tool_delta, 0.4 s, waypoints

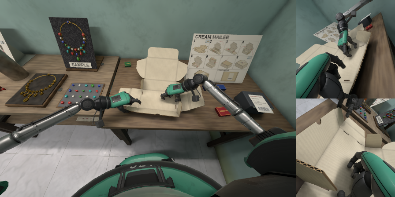R 143 521 356, -3 100 1, -98 -3 19, 39, tips 15 8 109, 15 82 113, 7 44 74, -10 40 66, -21 39 59. L -76 472 277, 40 90 18, -80 44 -40, 48, tips 15 -4 124, 15 -90 125, 6 -44 74, -10 -40 66, -22 -40 60. Base. Head -7 49. Camera 524, 1 82 58, 100 -1 0

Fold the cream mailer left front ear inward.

R502496513502501499509t499494501i500506502m500501500r500500500l500500500 L473452484500500500500t500500500i500500501m500500500r500500499l500500500 B500500500 E500500
